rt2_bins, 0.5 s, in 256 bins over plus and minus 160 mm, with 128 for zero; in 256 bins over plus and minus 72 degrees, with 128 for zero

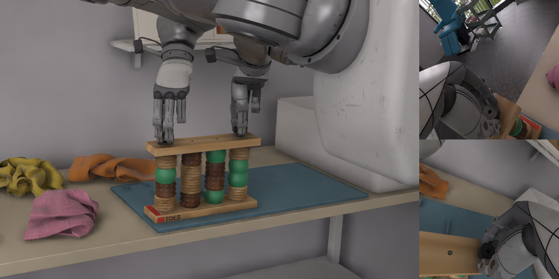R 577 -25 982, 0 1 -100, 89 -46 -1, 22, tips 15 31 134, 26 69 136, 7 69 136, -11 47 60. L 579 143 982, -1 -2 -100, 87 -50 0, 22, tips 15 -31 134, 26 -69 135, 7 -69 135, -11 -47 60. Base. Camera -527 632 1288, 86 -45 -25, -46 -89 3

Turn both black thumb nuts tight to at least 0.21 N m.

0 128 127 128 128 128 128 237 128 128 128 128 128 128 128 128 128 128 128 128 129 128 128 128 128 128 238 127 128 128 128 128 128 128 128 128 128 128 128 128 128 128
